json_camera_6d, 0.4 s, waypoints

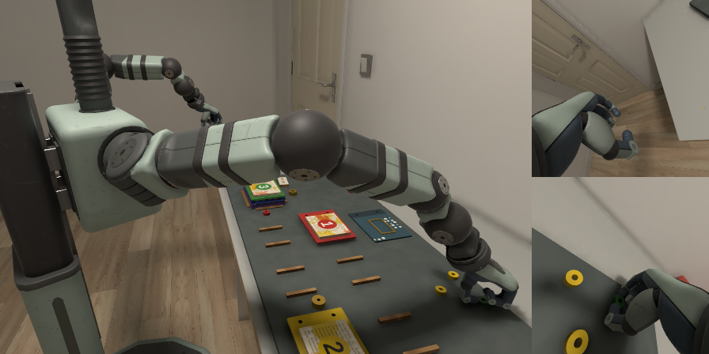R 395 232 613, 3 92 40, 99 2 -12, 7, tips 14 24 91, 15 52 91, 5 37 63, -8 34 55. L -206 -180 1293, 2 92 39, -69 29 -66, 17, tips 14 -19 90, 14 -60 91, 6 -36 63, -8 -34 56. Base. Camera 469, -2 -92 -39
{"right": {"position": [0.395, 0.232, 0.613], "rotation": [0.116, -0.399, 0.910, 0.993, 0.019, -0.118], "gripper": 0.007, "thumb": [0.014, 0.024, 0.091], "index": [0.015, 0.052, 0.091], "middle": [0.005, 0.037, 0.063], "ring": [-0.008, 0.034, 0.055]}, "left": {"position": [-0.206, -0.180, 1.293], "rotation": [0.724, 0.257, -0.640, -0.689, 0.294, -0.662], "gripper": 0.017, "thumb": [0.014, -0.019, 0.090], "index": [0.014, -0.060, 0.091], "middle": [0.006, -0.036, 0.063], "ring": [-0.008, -0.034, 0.056]}, "base": [0.000, 0.000, 0.000]}

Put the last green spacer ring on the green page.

{"right": {"position": [0.394, 0.233, 0.613], "rotation": [0.115, -0.398, 0.910, 0.993, 0.021, -0.116], "gripper": 0.000, "thumb": [0.015, 0.030, 0.088], "index": [0.016, 0.047, 0.089], "middle": [0.005, 0.037, 0.060], "ring": [-0.008, 0.034, 0.052]}, "left": {"position": [-0.205, -0.181, 1.293], "rotation": [0.724, 0.257, -0.640, -0.689, 0.293, -0.662], "gripper": 0.018, "thumb": [0.014, -0.018, 0.090], "index": [0.014, -0.060, 0.091], "middle": [0.006, -0.036, 0.063], "ring": [-0.008, -0.034, 0.056]}, "base": [0.000, 0.000, 0.000]}
